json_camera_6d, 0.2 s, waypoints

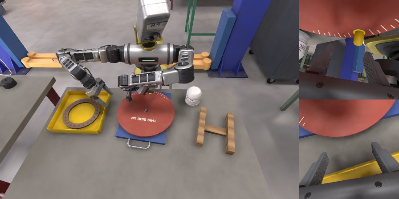R -237 -3 882, 55 61 57, -18 75 -64, 80. L -6 -66 925, 57 10 82, -64 -57 52, 55. Base. Camera 762, -4 -65 -76
{"right": {"position": [-0.237, -0.003, 0.882], "rotation": [0.817, -0.244, -0.522, -0.181, 0.750, -0.636], "gripper": 0.080}, "left": {"position": [-0.006, -0.066, 0.925], "rotation": [-0.518, 0.815, 0.260, -0.638, -0.571, 0.517], "gripper": 0.055}, "base": [0.000, 0.000, 0.000]}

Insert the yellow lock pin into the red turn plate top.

{"right": {"position": [-0.237, -0.003, 0.882], "rotation": [0.817, -0.244, -0.522, -0.181, 0.750, -0.636], "gripper": 0.080}, "left": {"position": [-0.008, -0.068, 0.893], "rotation": [-0.517, 0.815, 0.261, -0.638, -0.570, 0.518], "gripper": 0.055}, "base": [0.000, 0.000, 0.000]}
